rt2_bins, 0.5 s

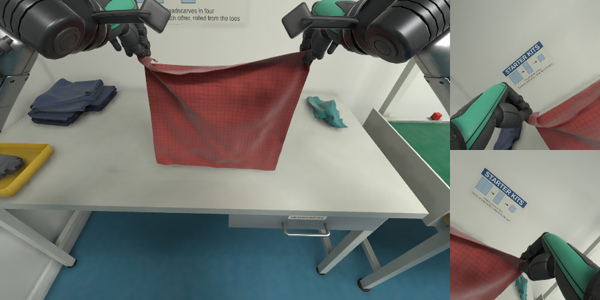R 542 -157 1186, 57 0 -82, 82 1 57, 0, tips 14 42 124, 21 51 126, 3 49 126, -13 47 122, -27 48 109. L 539 159 1192, 58 0 -81, -81 -1 -58, 0, tips 13 -47 123, 21 -49 125, 3 -51 126, -12 -47 122, -28 -49 110. Base. Head 0 38. Camera 128 2 1324, 72 0 -69, 0 -100 0

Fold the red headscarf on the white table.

0 128 128 128 128 128 128 255 128 128 128 128 128 128 128 128 128 128 128 128 128 128 128 128 128 128 128 128 128 255 128 128 128 128 128 128 128 128 128 128 128 128 128 128 128 120 137 128 128 128
